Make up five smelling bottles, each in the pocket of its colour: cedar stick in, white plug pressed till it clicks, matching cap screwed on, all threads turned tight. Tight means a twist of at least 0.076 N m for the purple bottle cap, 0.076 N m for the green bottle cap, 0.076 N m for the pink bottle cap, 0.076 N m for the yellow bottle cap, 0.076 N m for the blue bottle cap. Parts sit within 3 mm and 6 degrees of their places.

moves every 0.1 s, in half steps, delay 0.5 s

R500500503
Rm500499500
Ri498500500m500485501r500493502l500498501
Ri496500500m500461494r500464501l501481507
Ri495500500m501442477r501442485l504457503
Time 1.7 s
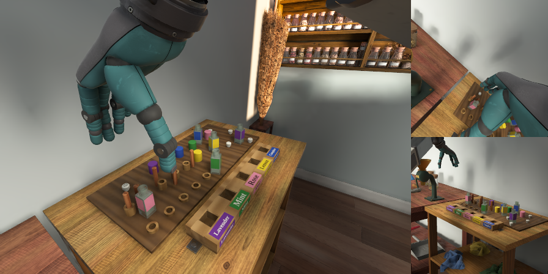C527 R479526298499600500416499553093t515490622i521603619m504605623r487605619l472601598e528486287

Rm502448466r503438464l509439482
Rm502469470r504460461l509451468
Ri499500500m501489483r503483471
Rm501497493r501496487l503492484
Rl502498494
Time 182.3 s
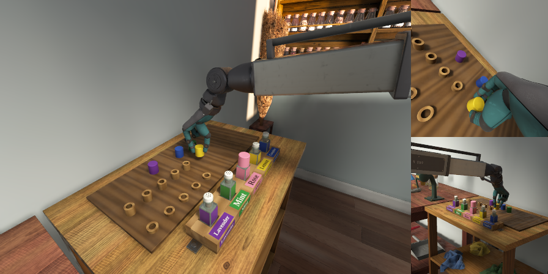C527 R497576384517598494406518530023t515526622i524564623m507563623r492529571l484530561e537517369

R545480484499424498500
R547480486499422498500
R548482488499422498500r500501497
R546482489499422498500
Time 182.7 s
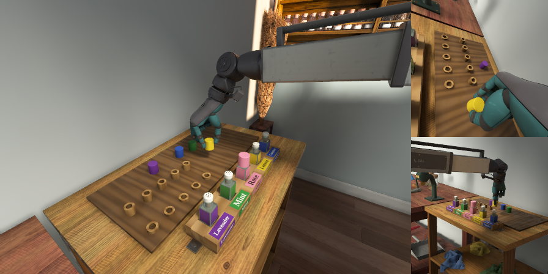C527 R506570381517598505405518473023t515525622i524563623m506562623r492528567l483530558e542512375

R547482486499422498500
R547482486499424498500
R548484488500424497500
R548484488500422497500
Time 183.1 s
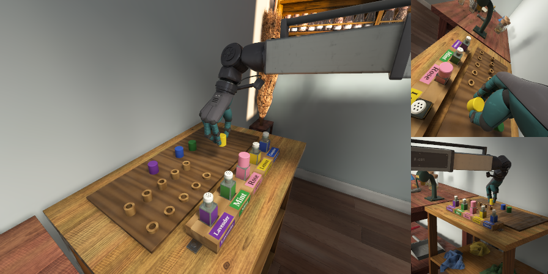C527 R514566379512598514430519431023t515525622i524563623m506562623r492528565l483531557e544509378

R548486488500422497500
R548488488500424497500
R546496489500428497500
R537508490500436497500
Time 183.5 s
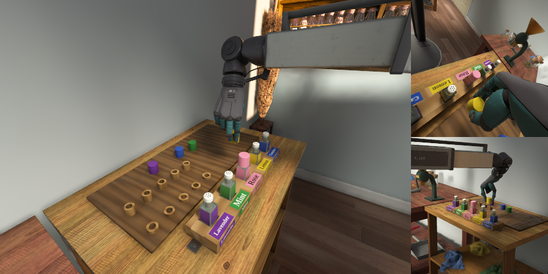C527 R525561375501598519487519403023t515525622i524563623m506562623r492529564l483531556e544505377

R524512495500458497500
R510508500500482497500
Rt500511497i499495499
Rt500509498i499496499m500494498
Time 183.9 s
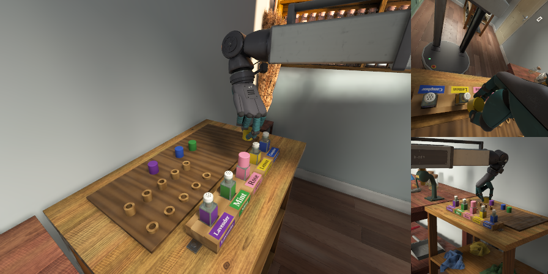C527 R534559373491598518536520409023t515525622i524563623m506562623r492529564l483531556e544503372

hold
R498502501496500498500t500510498
R498504504492500496500i500496499r500500499
R498508504492500496500
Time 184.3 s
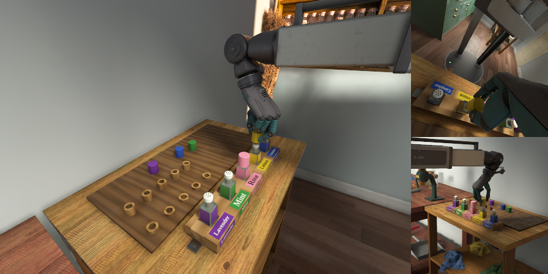C527 R539560371487598515564520426023t515525622i524563623m506562623r492529564l483531556e545504367

R500512503
R500518500
R500522500
R500520503
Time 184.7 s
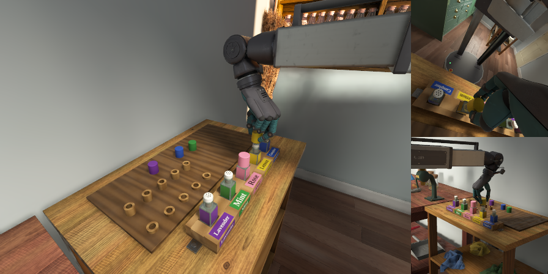C527 R539560371488598514564519426023t515525622i523563623m506562623r492529564l483531556e545505368

R500514503
R500508500
R500504500
hold
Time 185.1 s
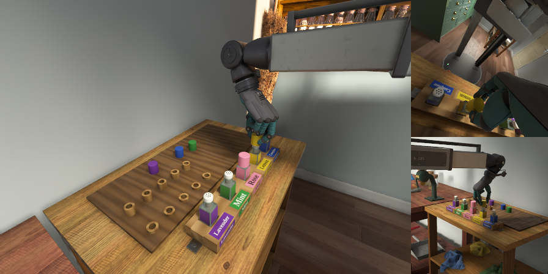C527 R539563371490599510564515425023t515525622i524563623m506562623r492529564l483531556e543508370

hold
R498500501500514500500t502512497i499496499m500494497
R498500501498532501500t501511497
R497502502498564501500
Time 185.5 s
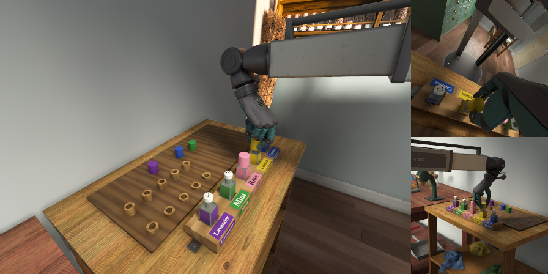C527 R539566371490599511564515425023t515525622i524563623m506562623r492529564l483531556e543510370

R496502501500592500500
R494502499500606500500
R496502501498608501500t501512497i499494499m499493497
R495500504498610501500t501513497m499492497
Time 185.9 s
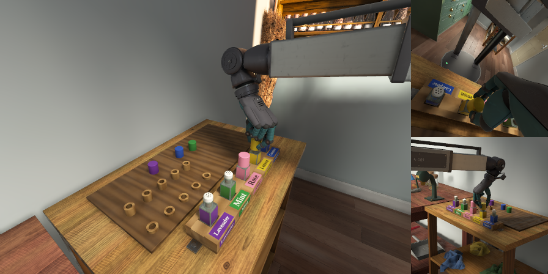C527 R539566371490599511559515420023t515525622i524563623m506562623r492529564l483531556e544510370

R495500504500610500500
R495502504500610500500m500492497
R496502505498610501500t501514496
R497502507501610502500
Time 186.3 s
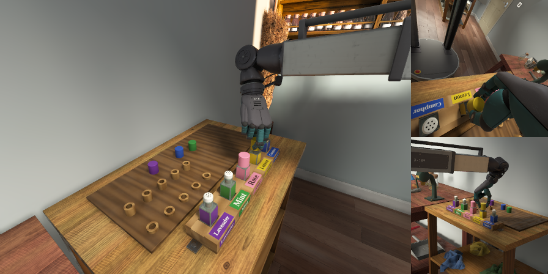C527 R538567371501599515485515402023t515525622i524564623m506562622r492529564l483531556e557510375

R499502506501608502500
R501502504501608502500
R502502506502610499500
R502502506502610499500
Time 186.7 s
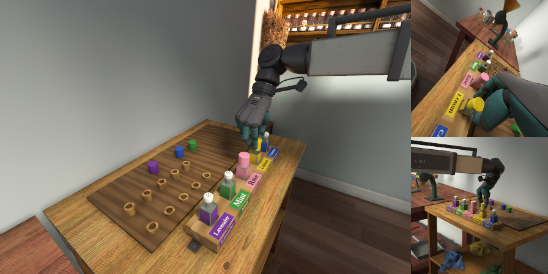C527 R538567372511599510424514437022t515525622i524563623m506562622r492529564l483531556e567510371

R501502504503610500500
R502502503502608499500
R502502503502608499500
R504502505502610499500
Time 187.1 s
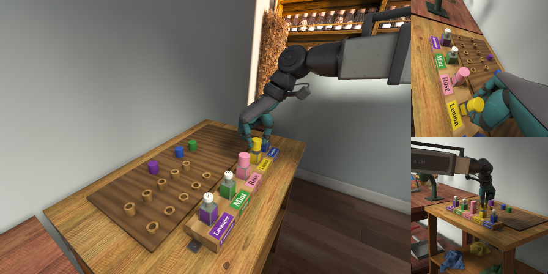C527 R538567372514599499402514512022t515525622i524563623m506562622r492529564l483531556e576510358

R505502504502610499500
R504502502502610496500
R503502500499610496500
R503502498500610497500
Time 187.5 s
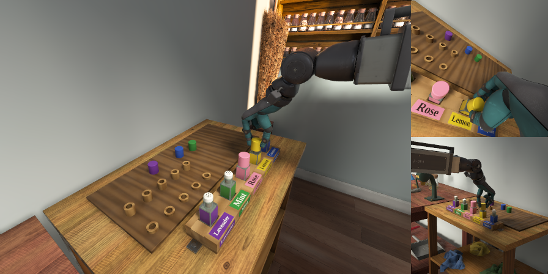C527 R538567373507599487450514585022t515525622i524563623m506562622r492529564l483531556e572510343

R503502498500610497500
R503502498498610497500
R500502497498608497500
R500502497498608497500
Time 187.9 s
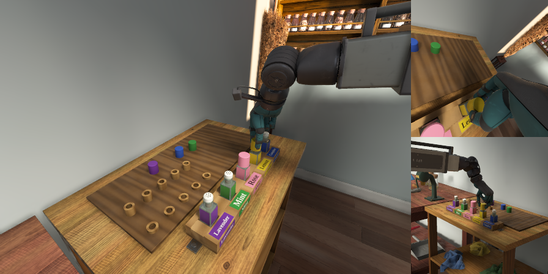C527 R539567373495599486529515595022t515525622i524563623m506562622r492529564l483531556e558510340

R499502496498610497500
R498502497498610497500
R498502497499602498500
R499502498497564500500
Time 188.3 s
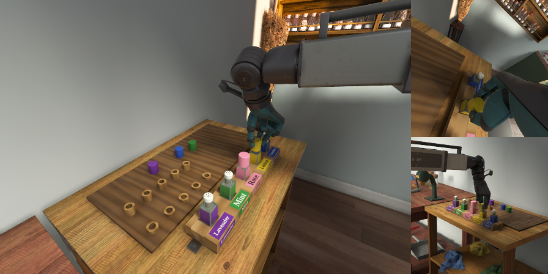C527 R539567372487599492584516552022t515525622i524563623m506562622r492529564l483531556e548510345

hold
hold
R498500501499500498500
hold
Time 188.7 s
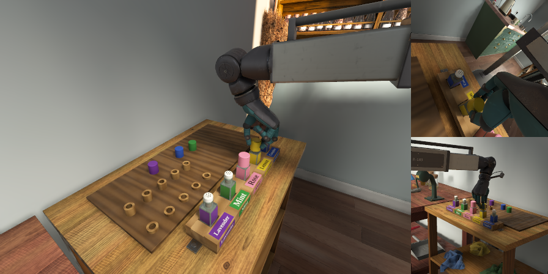C527 R539567372485599505593515466022t515525622i524563623m506562622r492529564l483531556e540511362

Rt501511497i499495499m500493497
Rt501507498i499497499m500496498
R501502502500498500500t500502500i500499500m500499500
Rt500501500i500501500m500501500r500499500l500499500
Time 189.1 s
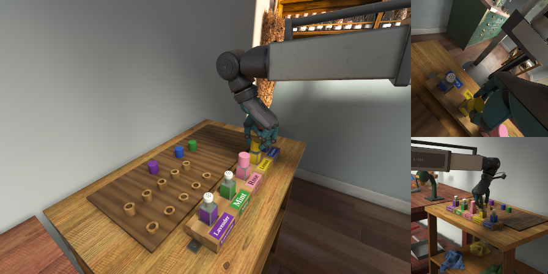C527 R539567371486599505589515456022t515525622i524563623m506562622r492529564l483531556e540511364

Rt499500500r500500499l500500499
R498502501500498500500t500500499i500501500m500501500r500501500l500501500
R498502501500496500500t500499500i500501500m500501500r500501500l500501500
R500500503500486500500t500497500i500504500m500503500l500500501
R501500504500450500500t500494500i500512500m500510500r500500503l500499504
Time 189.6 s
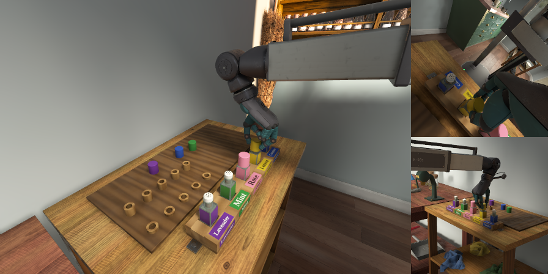C527 R539567372486599505589514457024t515524622i524563623m506562622r492529564l483531556e540511364

R499500506500412503500t500493500m500512500r499500503l500500508
R498500504500392503500t500496499m500509500r499501510l500500506
R498500504501388502500t500500499l500501508
R498500504503388500500t500502500r499501507l500501505
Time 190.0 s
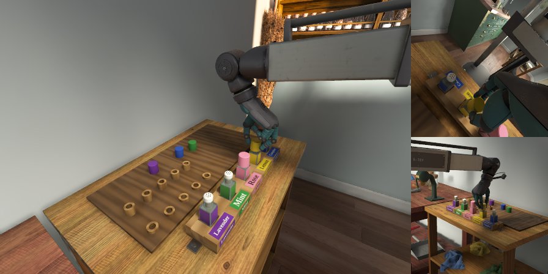C527 R539567371486599505590515458026t515523622i524565623m506564623r492529564l483532556e540511363

R499500506503388500500r500501505l500501506
R498500504501388502500i500499500r500501503l500501502
R498500501501388502500l500501502
R498500501501388502500l500500502
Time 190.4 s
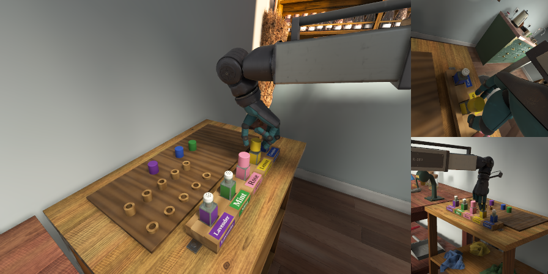C527 R539567372485599495596516523044t515517622i524576623m506575623r492530571l482531563e543511350

R497500502500388503500
R497500502500390503500
R498500501500390503500
R498500501500388503500
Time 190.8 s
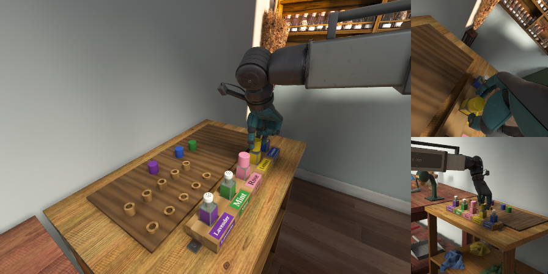C527 R539567372493599486547516587043t515519622i524576623m506576623r492531578l482532568e556510341

R496500501499388506500
R496498501498388504500
R498498501498388504500
R499498498498388504500
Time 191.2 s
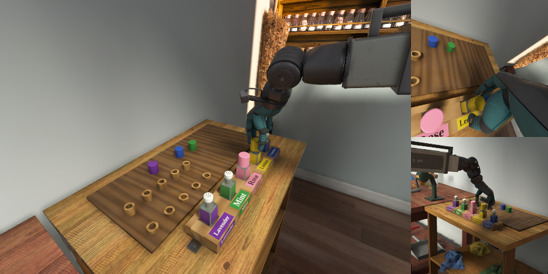C527 R539567372506599485467516593042t515519622i524576623m506576623r491531578l482532570e570510342

R499498498498388504500
R499498498498388501500
R499500498498388501500
R500500500498388501500
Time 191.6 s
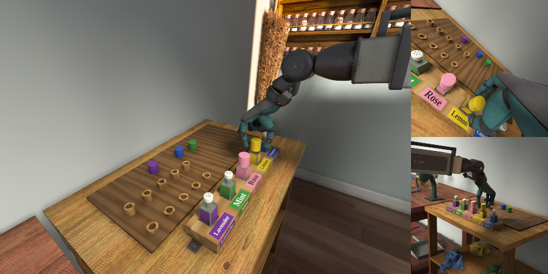C527 R538567372515599495409516538042t515519622i524576623m506576623r491531578l482532570e577510354

R502500499497390500500
R502500499497390500500
R503498500497388500500
R503498500499388498500
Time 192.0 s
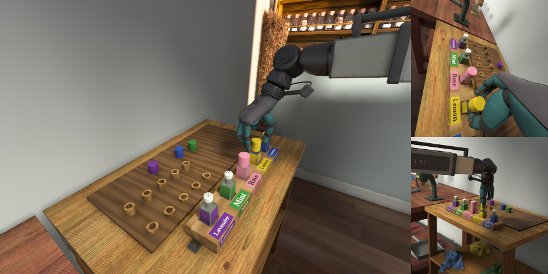C527 R538567372514599506407515467042t515519622i524576623m506576623r491531578l482532570e573510364

R502500503499388498500
R501500502499388498500
R501498502500396500500
R501498502499436498500
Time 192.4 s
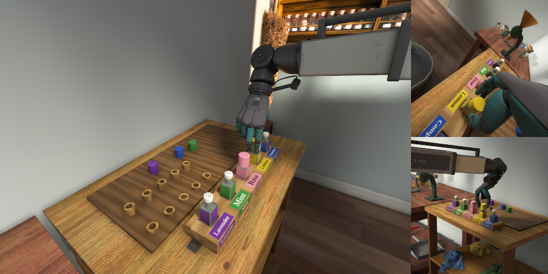C527 R539567372503599515472516405042t515519622i524576623m506576623r491531578l482532570e557511375

R501500502500476497500
hold
hold
R498498501500506500500t500502500i500496500m500499500
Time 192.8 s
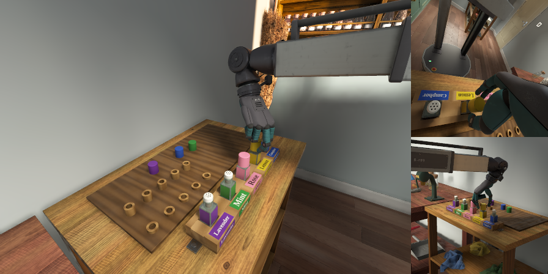C527 R539567372491599513551516416042t515519622i524576623m506576623r491531578l482532570e544511370

R496496501500512500500t500505500i500493500m500496500
R497498500500510500500i500493500
R498500501500508500500t500505500i500493500m500496500
R501500502500506500500t500504500i500493500m500496500
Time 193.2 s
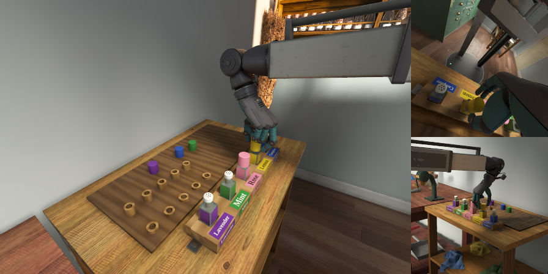C527 R539567372489599512567516427042t515519622i524576623m506576623r491531578l482532570e543511369

R501500502500506500500t500504500i500493499m500496500
R498500501500514500500t500504500m500496500
R498500501500528500500t500499500i499499500m500496501
R498500501500564500500m500496500
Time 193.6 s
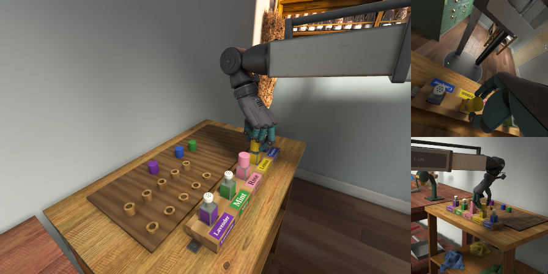C527 R538567371490599513562516423033t515523622i524569623m506572623r491531578l482532570e543510370

R498502501500598500500m500495500
R496502501498614501500m500494500
R496500501498616501500t501504500i500498500m500499500
R497500502500616500500t501509498i500496499m500499499r500500498l501500499
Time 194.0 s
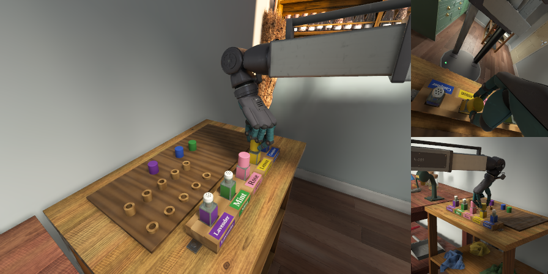C527 R538566372491599513557516419027t515525622i524564623m506568623r491531578l482532570e544510370

R497500502500616500500t501514497i499494499m500497498r500499496l501499497
R498500504500618503500t501514496i499492498m500494497l502499496
R498500504501618502500r500499496l502499496
R499500506501618502500i499491498m500492497r500499496l502500496
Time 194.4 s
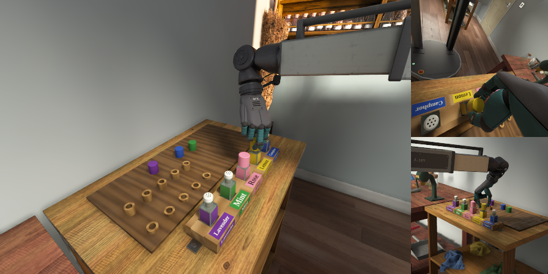C527 R538567372502599516486516402026t515523622i523564623m506563623r491531578l482532570e557510375

R501502504501616502500r500499496l501499496
R501502504500616500500m499493498r500499496l501499496
R501500504502616499500r500499496l501499496
R502500503502616499500t502514497r500499496
